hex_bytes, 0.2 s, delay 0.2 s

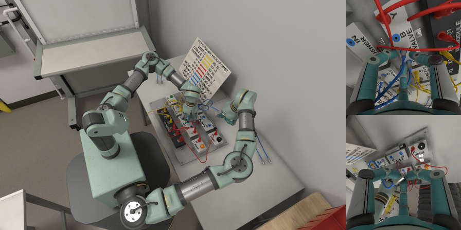R 272 809 552, -10 95 29, -51 20 -84, 11, tips 0 -16 131, 11 7 131, -10 6 131. L 103 972 655, -1 100 -1, -86 -1 -50, 31, tips 0 22 147, 20 -11 147, -22 -13 147. Base. Camera 1044, 0 82 57, 100 0 0

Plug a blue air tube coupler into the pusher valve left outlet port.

800800800800800800FF1800800800800800800800800800806809589800800800CA58008008008008008008158147FF800800800
